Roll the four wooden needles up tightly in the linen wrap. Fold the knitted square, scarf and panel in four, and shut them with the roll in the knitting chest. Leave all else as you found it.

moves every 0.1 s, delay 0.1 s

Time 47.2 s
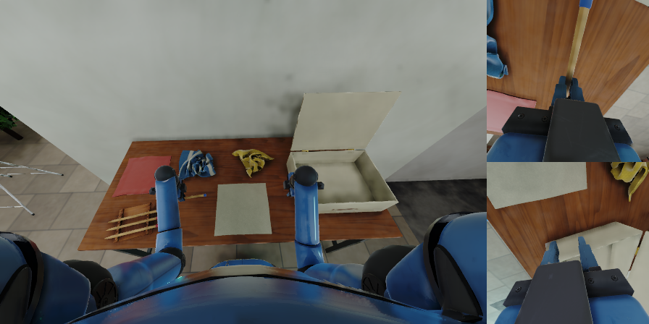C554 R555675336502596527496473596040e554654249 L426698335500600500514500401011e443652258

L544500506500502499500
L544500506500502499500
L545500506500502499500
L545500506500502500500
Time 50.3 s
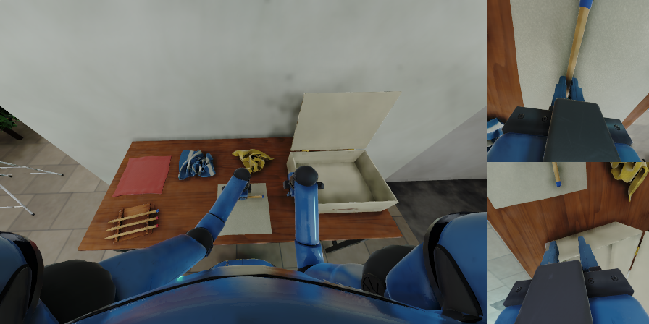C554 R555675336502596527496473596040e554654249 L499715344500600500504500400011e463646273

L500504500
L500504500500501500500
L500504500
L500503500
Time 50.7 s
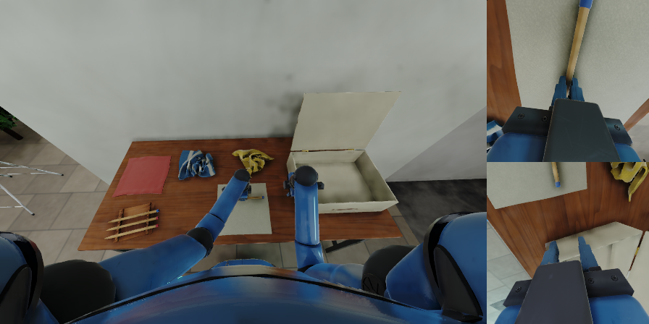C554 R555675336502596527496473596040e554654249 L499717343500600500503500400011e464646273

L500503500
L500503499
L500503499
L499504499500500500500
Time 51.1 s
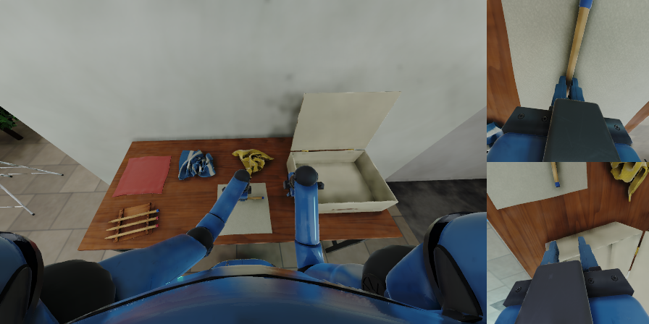C554 R555675337502596527496473596040e554654249 L499718344500600500504500400011e464646273

L500500500
hold
hold
hold
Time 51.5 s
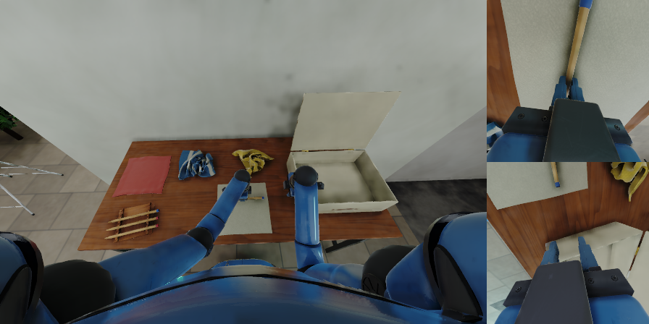C554 R555675336502596527496473596040e554654249 L499718343500600500504500400011e464646273

hold
hold
L499500500500500500510
L499500500500500500508
hold
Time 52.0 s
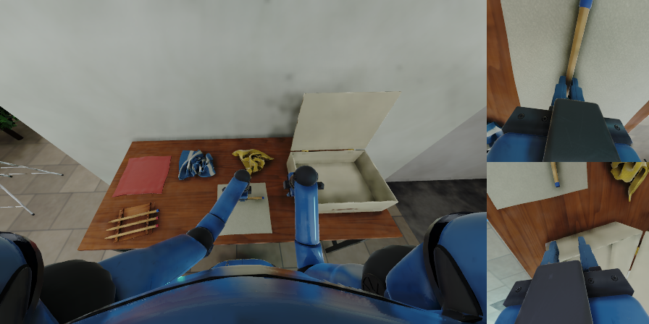C554 R555675337502596527496473596040e554654249 L499718343500600500504500400011e464646273

hold
hold
hold
hold
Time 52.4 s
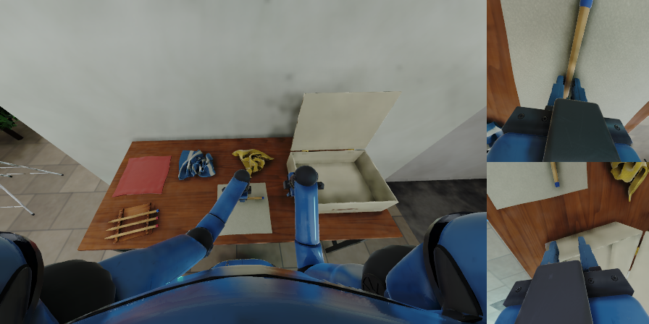C554 R555675337502596527496473596040e554654249 L499718343500600500504500400019e464646273

L500500500
L500499500
L500496500
L500492500
L500488500
L500488499
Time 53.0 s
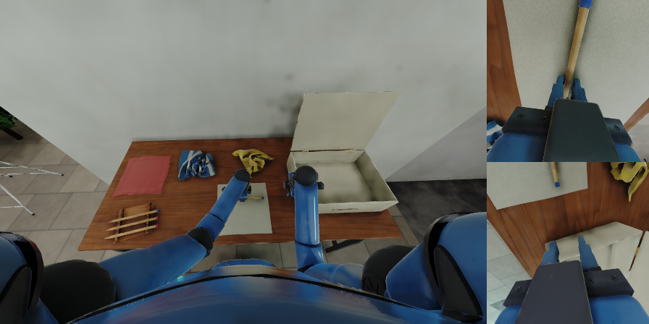C554 R555675336502596527496473596040e554654249 L499715343500600500504500400019e463646272

L500493499
hold
L500500500
hold
L499497500
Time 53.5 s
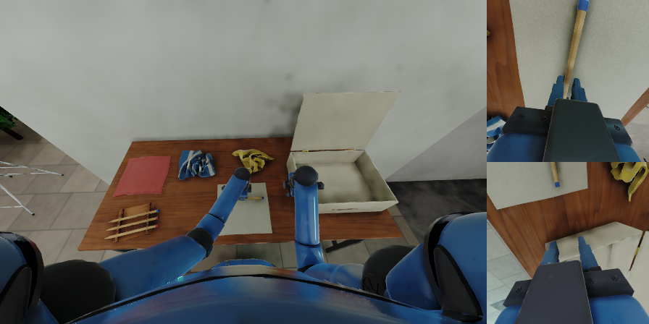C554 R555675336502596527496473596040e554654249 L499713343500600500504500400019e463646272

L496490500
L492483499500500500503
L485477498
L476478496500499500500
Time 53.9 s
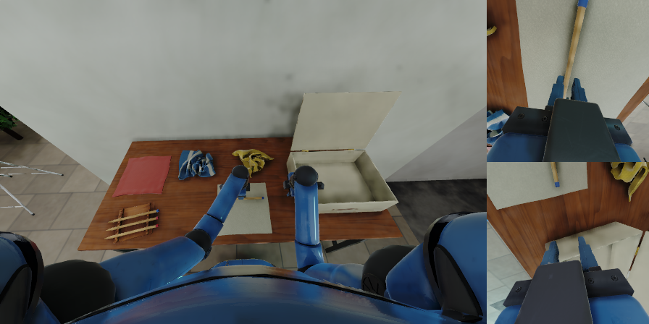C554 R555675336502596527496473596040e554654249 L495706343500600500504500400019e461647270

L465486494
L457495492500498500500
L454499491
L454500491500498501500
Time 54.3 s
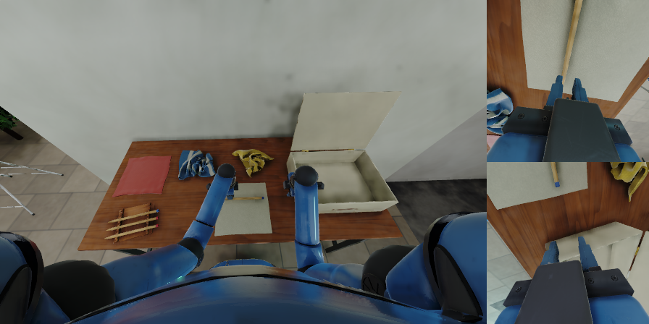C554 R555675336502596527496473596040e554654249 L478702340501600500506500400022e454651263

L455500491500497501500
L455500491
L455499492500498500500
L455499492500498500503
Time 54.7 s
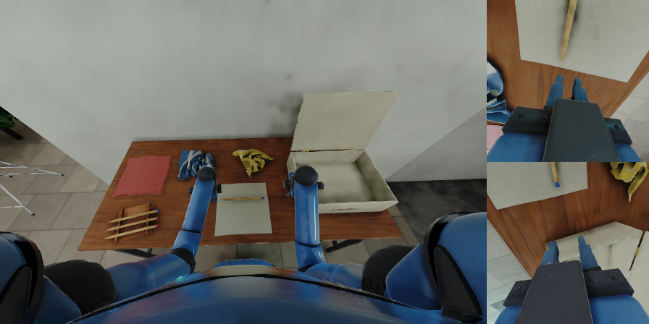C554 R555675337502596527496473596040e554654249 L458702336501600501509500400022e448653257

L455500491500498501500
L455500491499498501500
L455500491499497501500
L455500491500497501500
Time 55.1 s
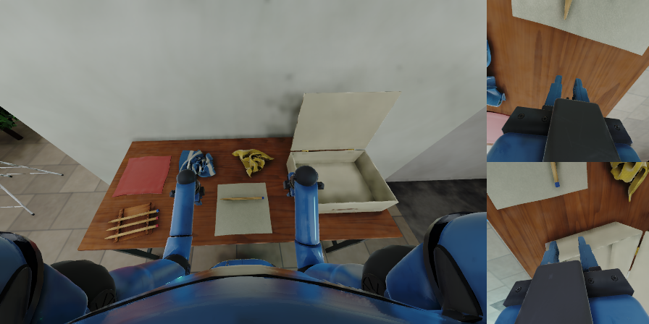C554 R555675337502596527496473596040e554654249 L438702332500600500513500401025e445653253

L455500492
L455499492500498500500
L454499492500498500500
L454499492500498501500
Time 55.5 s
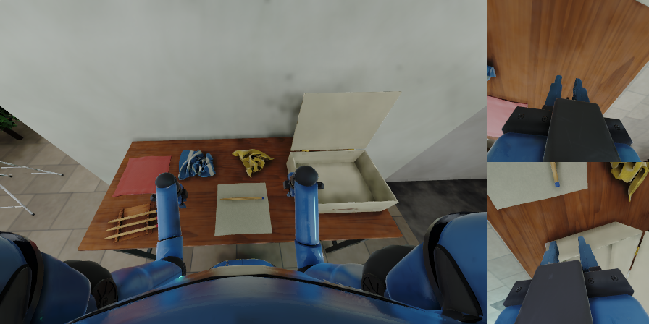C554 R555675337502596527496473596040e554654249 L418702328501600500516500401025e442653253

L455500492500498501500
L455500491500497501500
L454499491
L455499492500498501500
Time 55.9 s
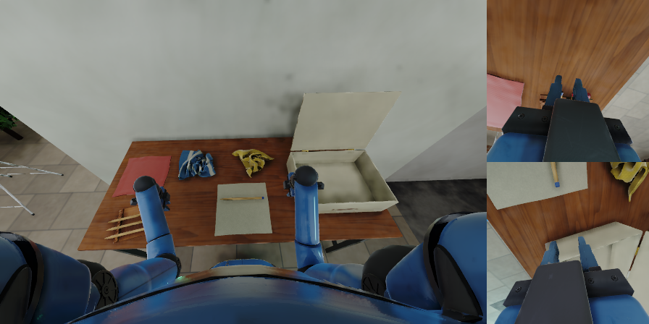C554 R555675336502596527496473596040e554654249 L398702324500600500519500402025e437652255

L455500492500498500500
L455499492500498500500
L455499492500498501500
L455500492500498501503
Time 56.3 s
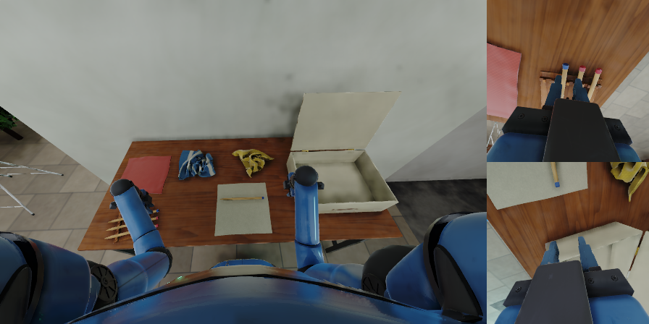C554 R555675336502596527496473596040e554654249 L378702321501600501522501403025e429650259

L455500491500497501500
L458503492
L466511494
L478518496500499500500
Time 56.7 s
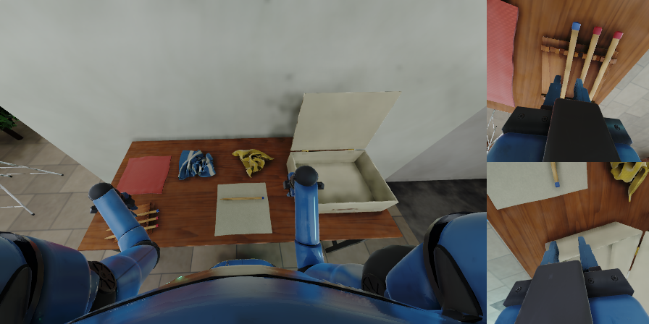C554 R555675337502596527496473596040e554654249 L360704317500600501525501403028e419647263

L490519498
L498517499
L501513500
L501509500
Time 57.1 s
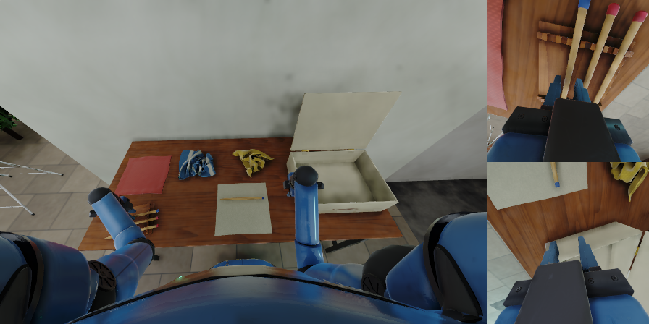C554 R555675336502596527496473596040e554654249 L358712317501600501526500403028e417646264

L500507500
L500505500
hold
hold
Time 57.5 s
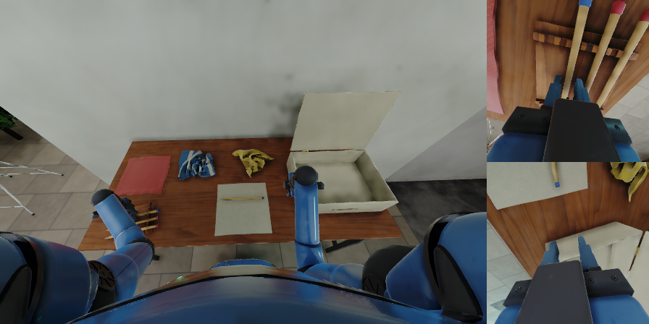C554 R555675336502596527496473596040e554654249 L358714317500600501526500403028e417646264

L500500500500500500480
hold
hold
L500499500
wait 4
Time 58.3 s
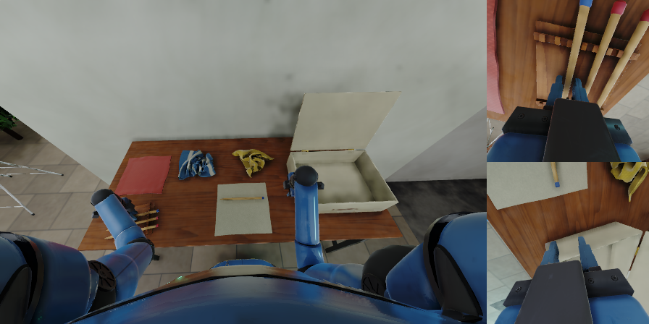C554 R555675336502596527496473596040e554654249 L358714317500600501526500403012e417646264

hold
hold
L500500500500500500497
L500500500500500500497
L500500500500500500497
L500500500500500500497
L500500500500500500504
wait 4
L500492500
L500482500
L502473500
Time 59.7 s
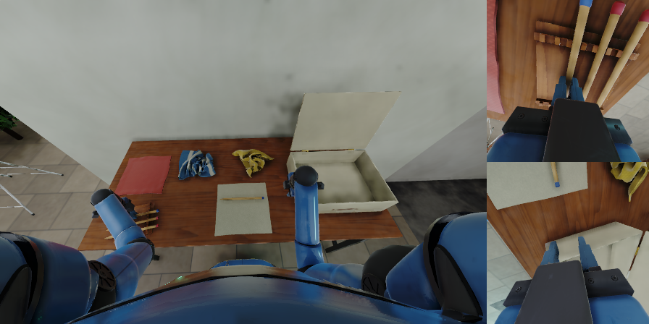C554 R555675336502596527496473596040e554654249 L358712317500600501526501403011e418646264

L507468500
L522473502499501500500
L537483505499502500500
L545492506500502500500
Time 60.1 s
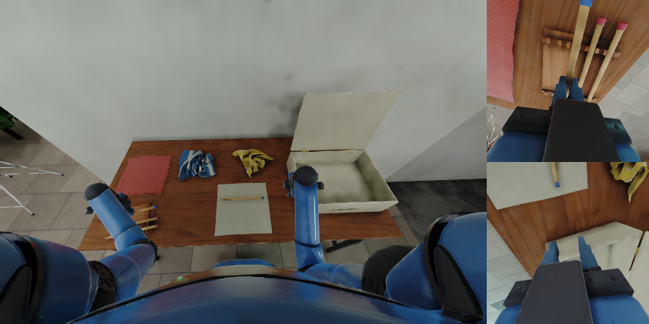C554 R555675337502596527496473596040e554654249 L364700318500600500525500403011e424648262

L547498506500502499500
L547501507500503499500
L547501507
L546501507500502500500
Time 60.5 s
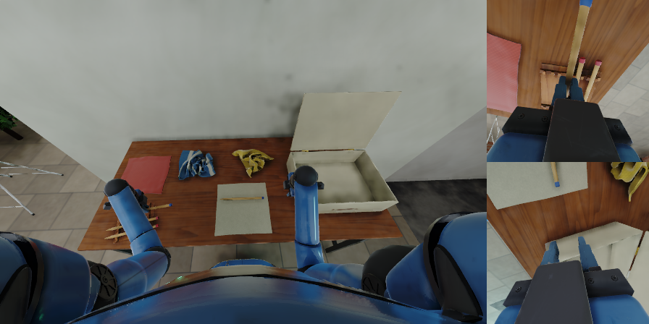C554 R555675336502596527496473596040e554654249 L382699320500600500522500402011e431651258

L546501506500503500500
L547501506500503499500
L547501506500502499500
L547500507500502499500
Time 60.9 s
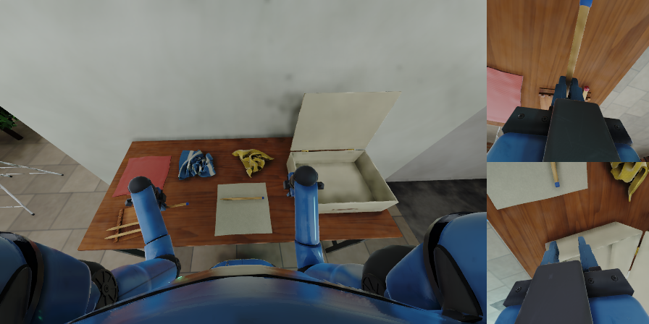C554 R555675337502596527496473596040e554654249 L405699324499600500518500402011e441653252

L546501507500502499500
L546501507500502499500
L547501506500503499500
L547500507
